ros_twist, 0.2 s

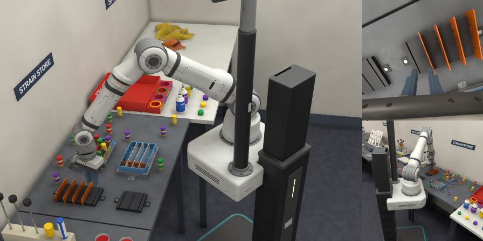R 332 526 71, 1 0 -100, 94 33 1, 20. Base. Camera -846 1051 1190, 63 -52 -57, -66 -75 -4

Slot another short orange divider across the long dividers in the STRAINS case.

twist: {linear: {x: -0.011, y: 0.125, z: -0.028}, angular: {x: -0.02, y: 0.01, z: 0.87}}
gripper: {position: 0.020}
cmd_vel: {linear: {x: 0.000, y: 0.000}, angular: {z: 0.00}}
